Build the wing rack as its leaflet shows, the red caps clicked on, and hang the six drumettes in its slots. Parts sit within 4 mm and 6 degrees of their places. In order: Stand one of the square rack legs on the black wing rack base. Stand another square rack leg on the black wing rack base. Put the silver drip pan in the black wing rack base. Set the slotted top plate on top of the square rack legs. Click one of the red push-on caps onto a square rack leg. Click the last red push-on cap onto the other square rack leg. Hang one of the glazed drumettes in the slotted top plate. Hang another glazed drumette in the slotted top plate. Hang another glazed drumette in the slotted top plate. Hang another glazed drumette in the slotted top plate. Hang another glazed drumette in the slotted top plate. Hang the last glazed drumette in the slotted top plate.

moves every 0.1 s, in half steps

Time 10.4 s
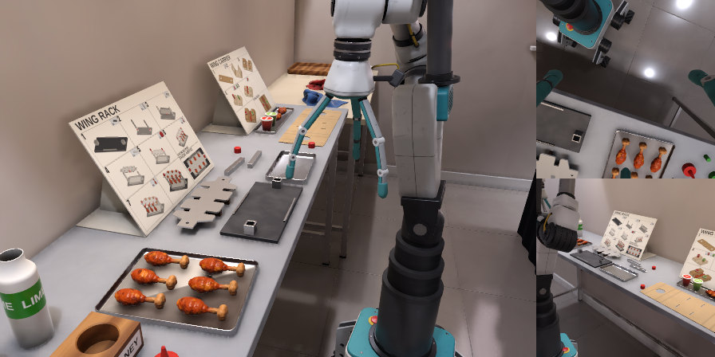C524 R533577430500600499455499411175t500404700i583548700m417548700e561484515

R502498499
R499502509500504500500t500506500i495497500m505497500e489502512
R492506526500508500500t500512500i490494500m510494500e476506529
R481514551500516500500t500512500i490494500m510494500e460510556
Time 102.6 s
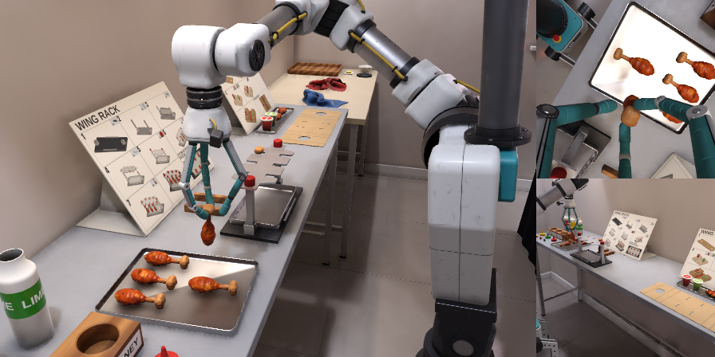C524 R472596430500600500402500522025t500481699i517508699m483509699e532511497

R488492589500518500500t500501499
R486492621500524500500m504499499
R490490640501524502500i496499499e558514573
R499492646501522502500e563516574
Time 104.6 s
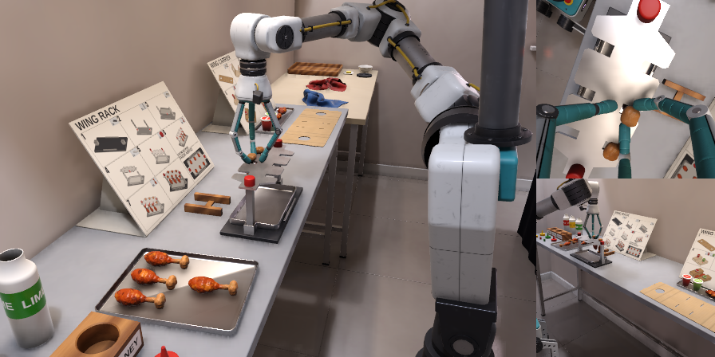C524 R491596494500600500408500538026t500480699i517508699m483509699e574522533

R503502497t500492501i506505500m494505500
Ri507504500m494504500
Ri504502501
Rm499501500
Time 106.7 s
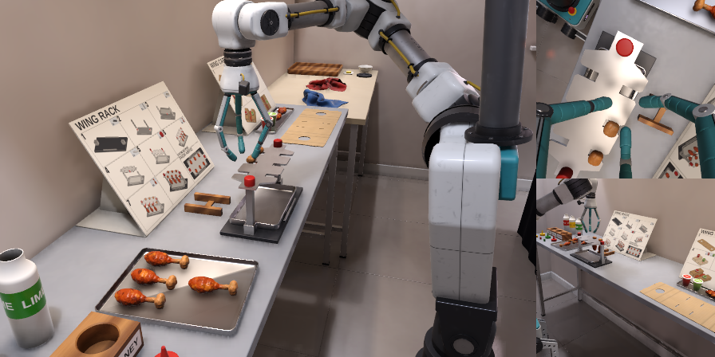C524 R483589481503600499406504534041t500473699i523513700m477514699e561516525

R411500349497488491500e364484404
R412510352497488491500e369496401
R419524359497488492500e376512402
R425554371497486492500e385530408
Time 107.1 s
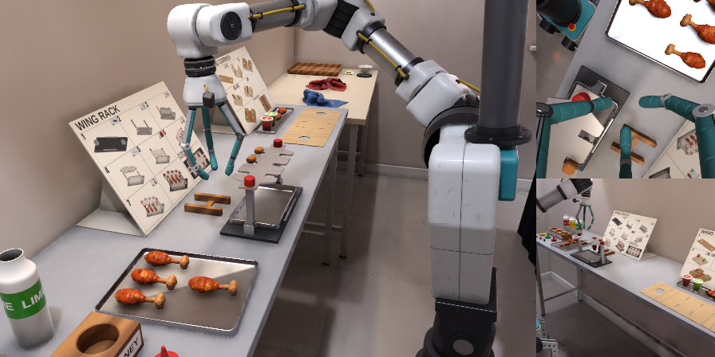C524 R470590458510600498404510528041t500473699i523513700m477514699e539513509

R431582384496486493500e392548416
R438608397496486493500e400562424
R445622405497488492500
R454612420498490494500
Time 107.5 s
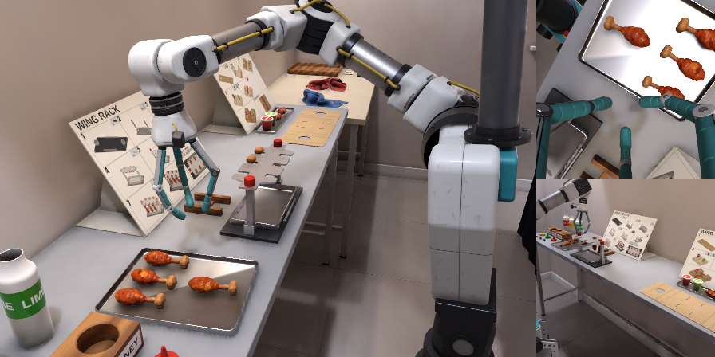C524 R459605440515599497403515520041t500473699i523513700m477514699e523521495

R466592436498492494500
R478556461
hold
R497508492
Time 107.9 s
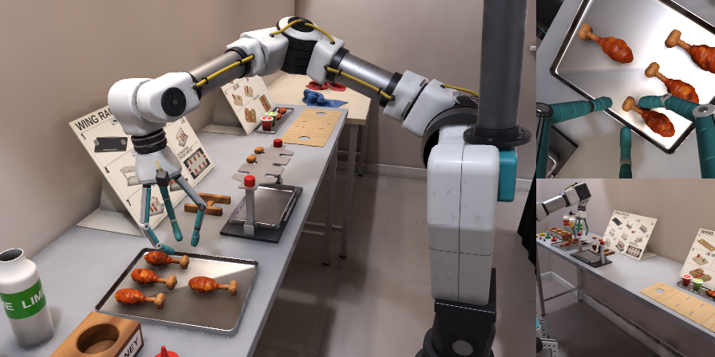C524 R455617432518598497403518517041t500473699i523513700m477514699e515530489

hold
hold
hold
R510526499
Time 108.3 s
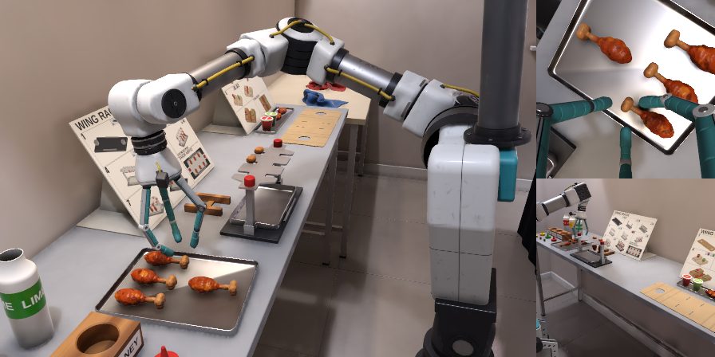C524 R455617432517598497403517517041t500473699i523513700m477514699e515530489

R517552501500502500500e498520511
R519564500
R515556499t500502500i497498499m502499500
R509534497t500504500i495497499m507496500
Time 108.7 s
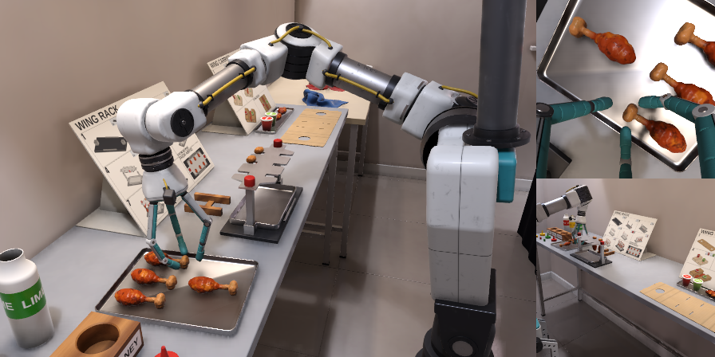C524 R457626433517598497403518518038t500475699i522512699m478513699e515533490

R506518498t500504500i495498500m504498500
Rt500504500i496498500m504498500
Rt500504500i496498500m503498500
Rt500504500i497498500
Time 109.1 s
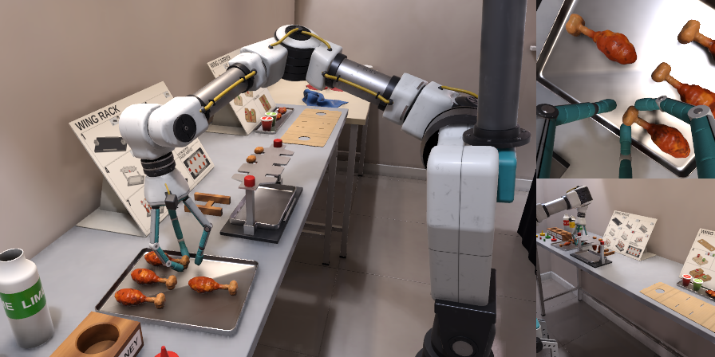C524 R457628433517598497403517518027t500480699i518510699m482510699e515534491

R501496496t500501499i497499499m502499499
R495484497t500499500
R487468500
R473446503
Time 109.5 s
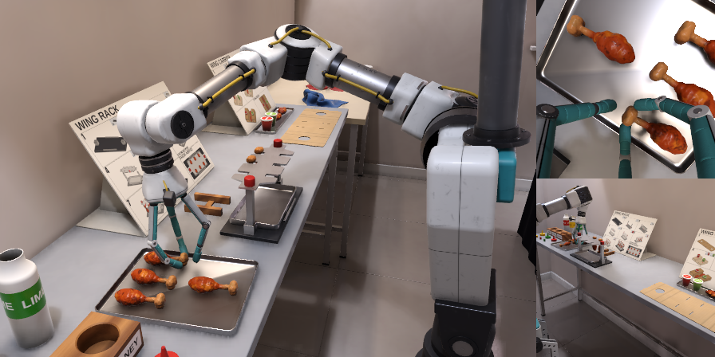C524 R456626433517598497403518517027t500480699i517509699m482510699e515533491

R461430505e494482477
R449422505501500502500e488478466
R443418507502500506500
R451404506503500514500
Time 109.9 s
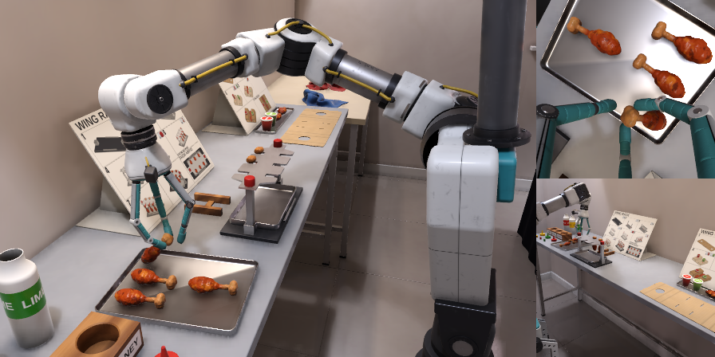C524 R448614434516599497403516518027t500480699i517509699m482510699e514530486

R463390504506500523500
R480392503505500528500
R490410501506500525500e533446510
R496442499504500518500e521464506
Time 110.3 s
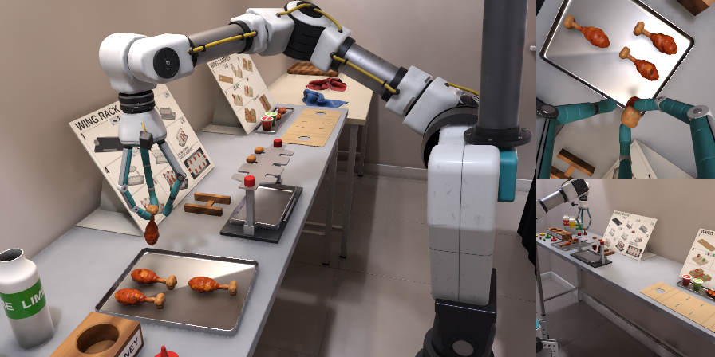C524 R444598435502600500402502518027t500480699i517509699m482510699e518522486

R497470499
hold
hold
hold
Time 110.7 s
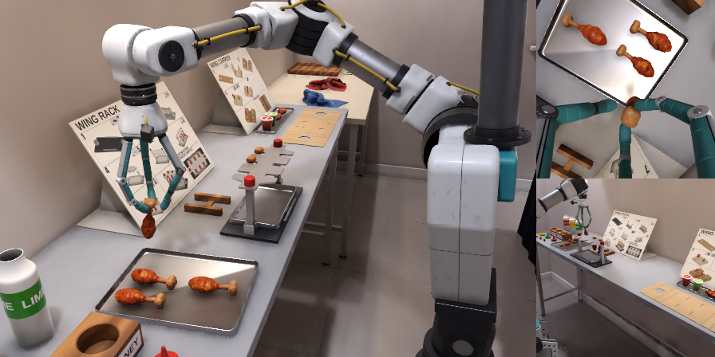C524 R443596435500600500402500518027t500480699i517509699m482510699e519519487

hold
hold
hold
hold
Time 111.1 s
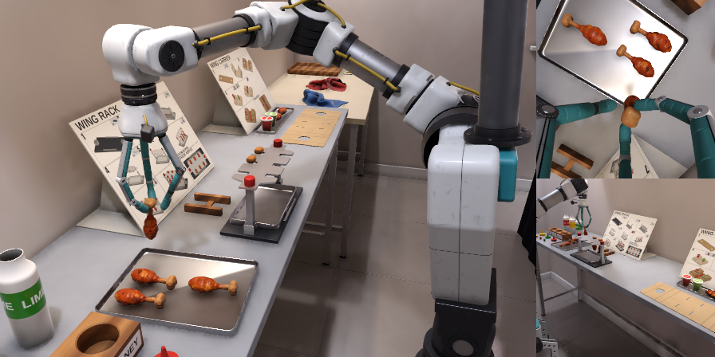C524 R443596435500600500402500518027t500480699i517509699m482510699e520519487

hold
hold
hold
hold
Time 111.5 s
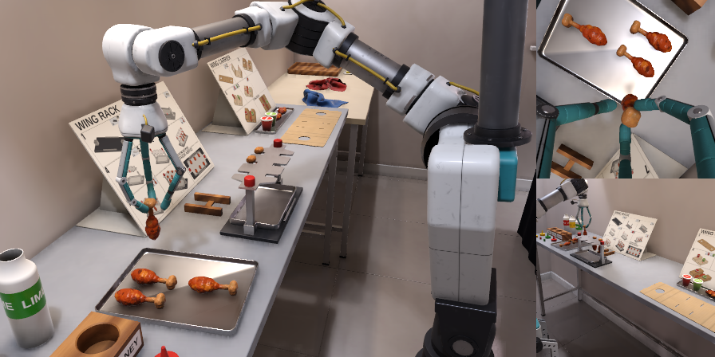C524 R443596435500600500402500518027t500480699i517509699m482510699e520519487

hold
hold
hold
hold
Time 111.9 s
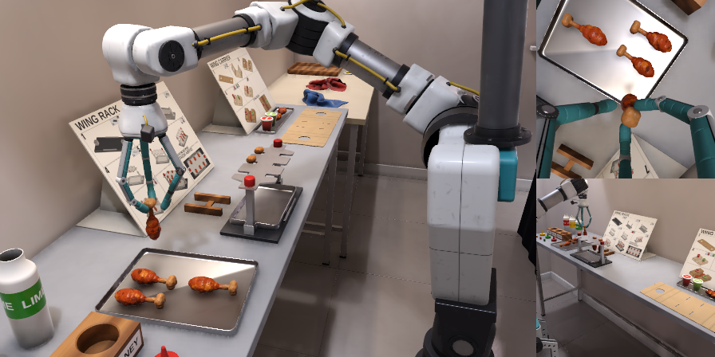C524 R443596435500600500402500518027t500480699i517509699m482510699e519519487

hold
hold
hold
hold
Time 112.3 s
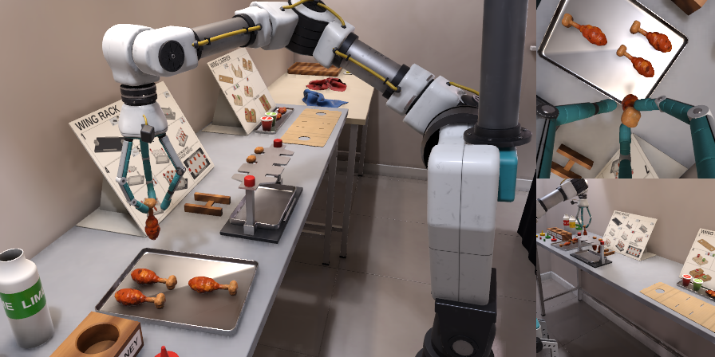C524 R443596435500600500402500518027t500480699i517509699m482510699e519519487

hold
hold
hold
hold
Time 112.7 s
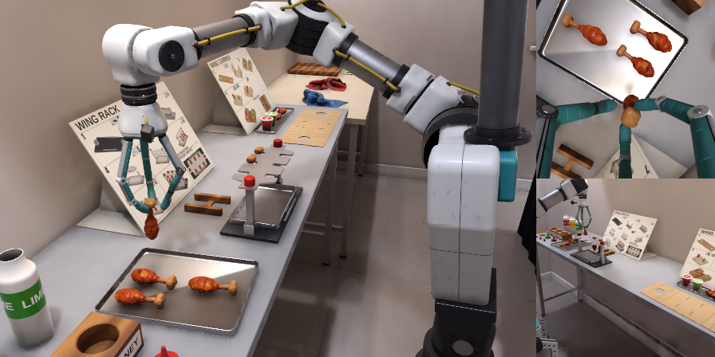C524 R443596435500600500402500518027t500480699i517509699m482510699e519519487

hold
R502498499
R515496514500502500500t500502499i497498499m504499499
R533496535500506500500i496498499m504498499
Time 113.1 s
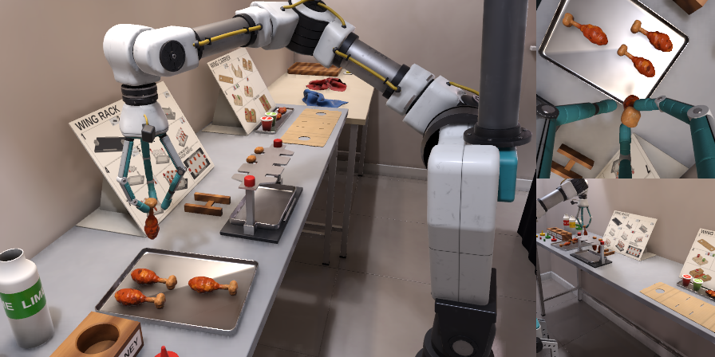C524 R444596436500600500402500518026t500481699i517509699m482509699e520519487

R560494566500512500500t500503499i495498499m505498499e550488574
R581492591500516500500e574480593
R595492607500518500500t500501500e590480605
R602492613500520500500e599486606
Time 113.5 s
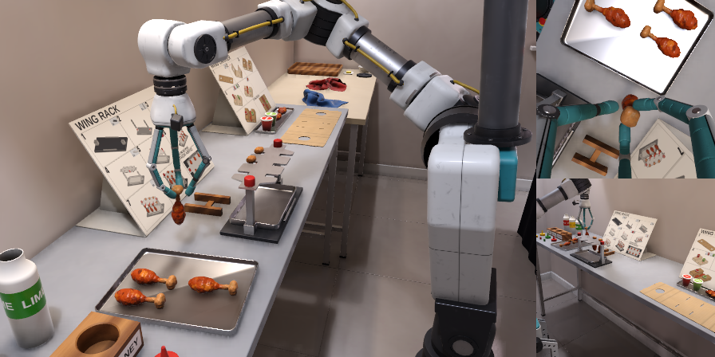C524 R456595451499600500404499526023t500483698i516508699m483509699e530516500

R602494613500520500500e603492600
R599494612499520498500e605498593
R588494605499516498500
R575494597501512497500
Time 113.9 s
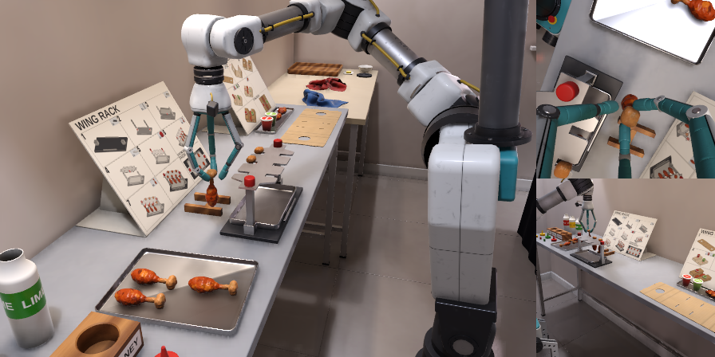C524 R471595469499600499407500536023t500483698i516508699m483509699e547514516

R558496584
R546500569
R544500542
R544500519e542504524
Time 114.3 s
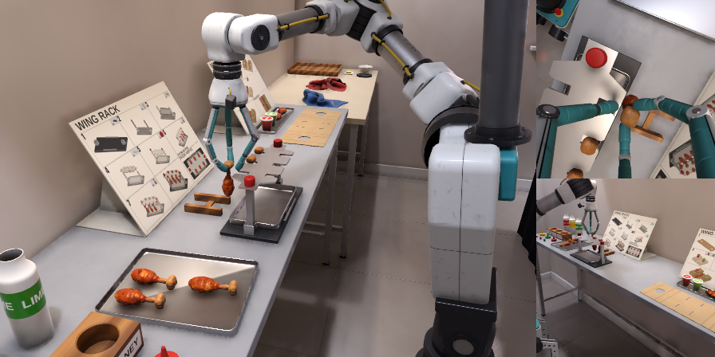C524 R479595480500600500407500538023t500483698i516508699m483509699e558517524

R546500499e537498517
R545502489
R540506487
R530508488i496499499
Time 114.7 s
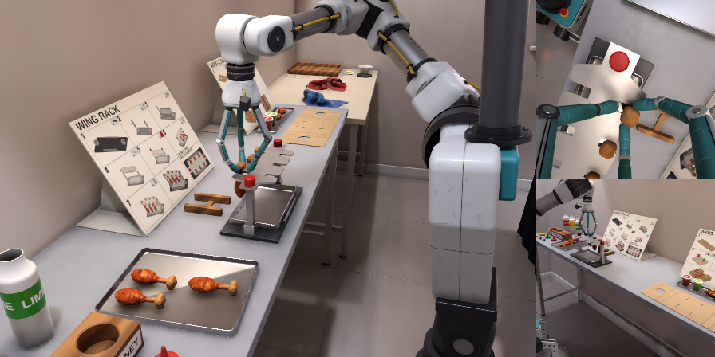C524 R486596479500600500407500538023t500483698i516508699m483509699e563516526

R518506492t500497501i499501500m502500500
Rt500493501i503503500m497503500
Rt500491501i506505500m494505500
Ri506505500
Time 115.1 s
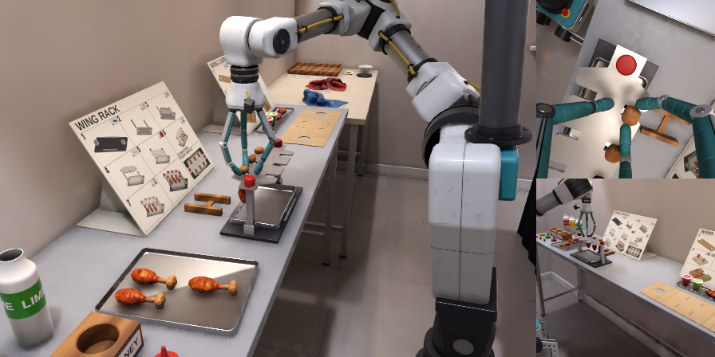C524 R487597478500600500407500538036t500475699i521512699m479512699e564517527

hold
hold
hold
hold
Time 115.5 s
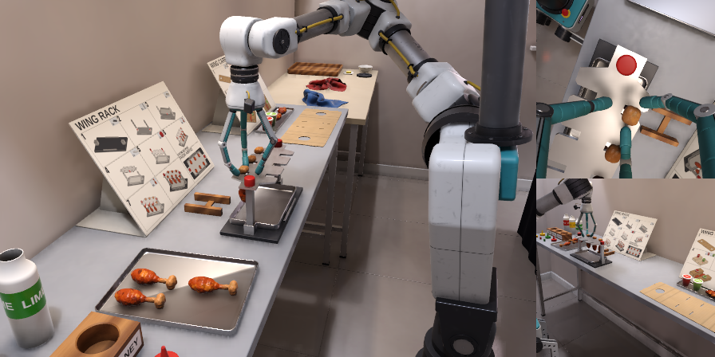C524 R487597478500600500407500538041t500474699i523514699m477513699e564517527

hold
hold
hold
R501480497
R501462489
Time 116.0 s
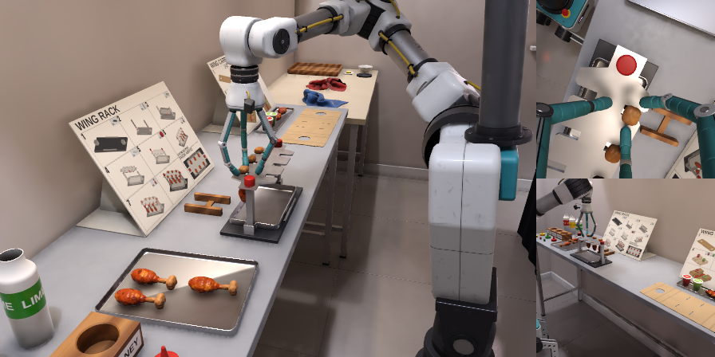C524 R487596478500600500407500538041t500474699i523514699m477513699e564516527

R495450453499496498500
R493454410498490494500e456466456
R486470365497486491500e425462434
R485488336496484489500e405466420
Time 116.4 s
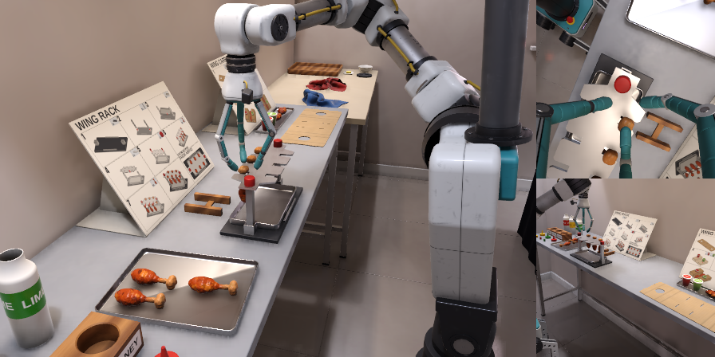C524 R486590468502600499406502534041t500474699i523514699m477513699e559512521

R484512328496484489500e395478413
R487538329496484489500e393494414
R486568340496484489500e392514418
R487592348496484489500e390532417
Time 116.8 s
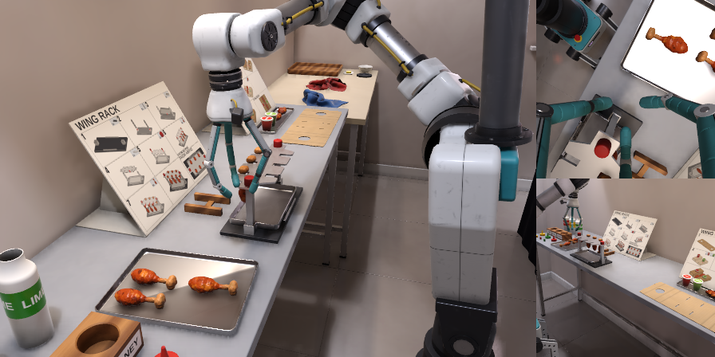C524 R484594441509600498404509526041t500474699i523514699m477513699e542509506

R487608356496482489500e392544416
R489612362497482491500
R491598380497486492500
R493578403498488494500
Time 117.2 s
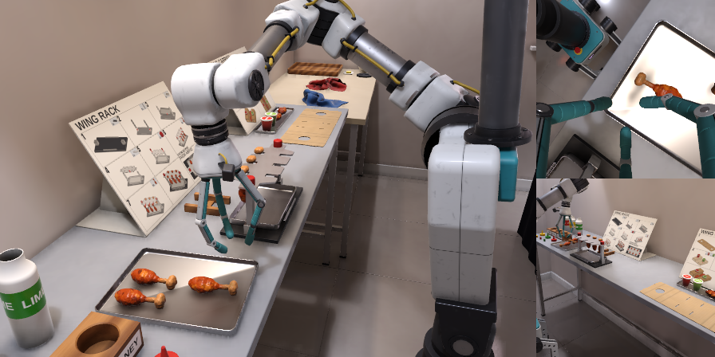C524 R482611420515599498403515516041t500474699i523514699m477514699e524516492

R497548440
R500524468497496499500
hold
hold
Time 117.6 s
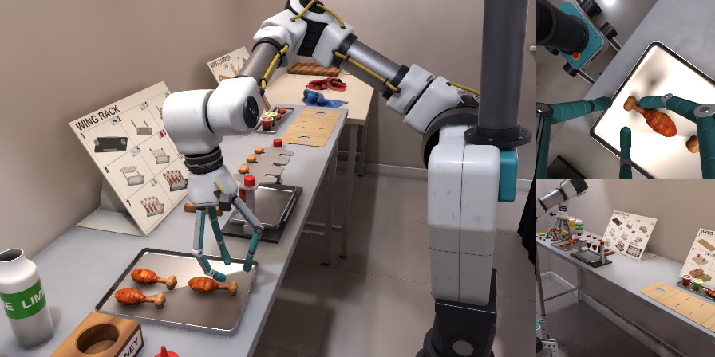C524 R482617412517598498402517513041t500474699i523514699m477514699e519519486

hold
R505528496500502500500
R511554496e490520501
R513566496
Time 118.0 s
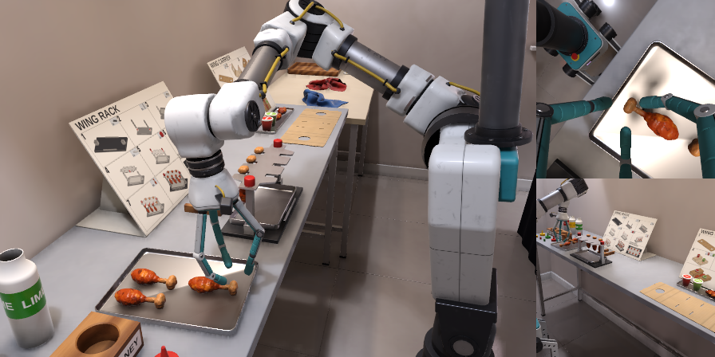C524 R482620412517598498403517514041t500474699i523514699m477514699e518521487

R511554496t500502500i498499500m501499500
R507534496t500505500i494496500m506496500
Ri497498500m508495500
Rt500505500i497498500m503498500
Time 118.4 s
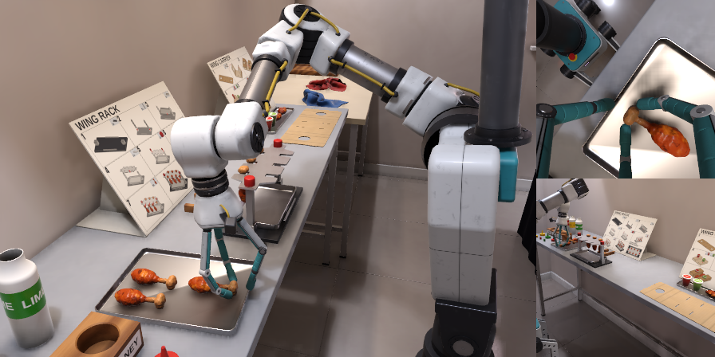C524 R484628412517598498403517514031t500478699i519511699m482510699e517523486

Rt500504500i496498500m503499500
Ri496498500m499501500
R501498497i498499500m502499500
R495486497t500502499i499499499m503499499
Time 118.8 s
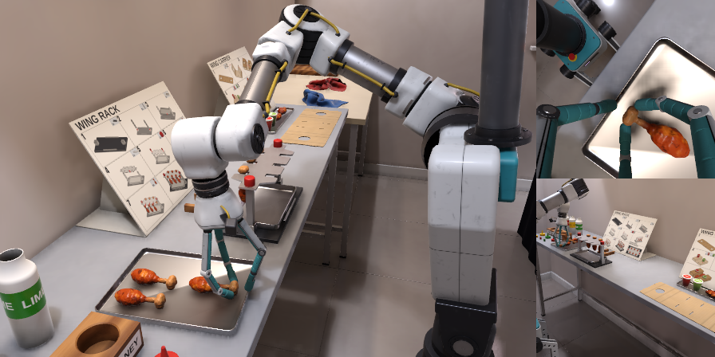C524 R484628412517598498403517514027t500481700i517510699m482510699e517523486

R487470500i499500499m504498499
R473446501i498499499m503499499
R461430505
R449422505501500502500e507478489
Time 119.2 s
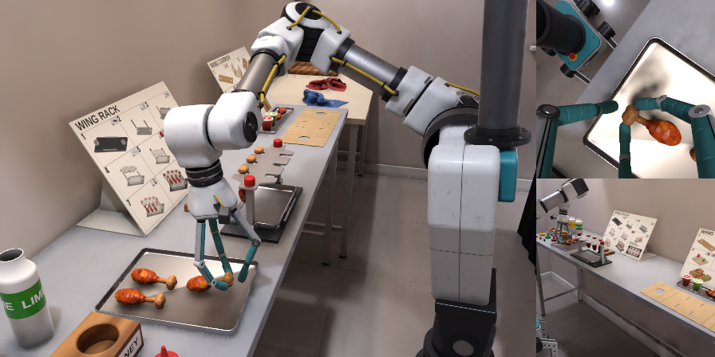C524 R480622413517599498402517514025t500483699i518510699m483509699e518522486

R443418507501500504500
R451404504503500514500
R465390501504500524500
R479394501505500528500
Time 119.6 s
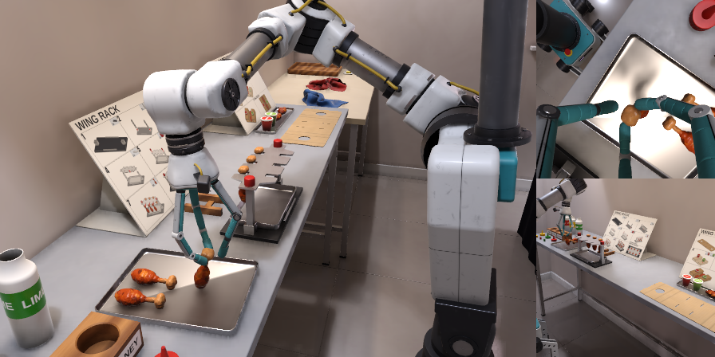C524 R472608414512599498402512514025t500483699i518510699m483509699e520516485

R489410499505500526500e540446506
R494442500e525464500
hold
hold
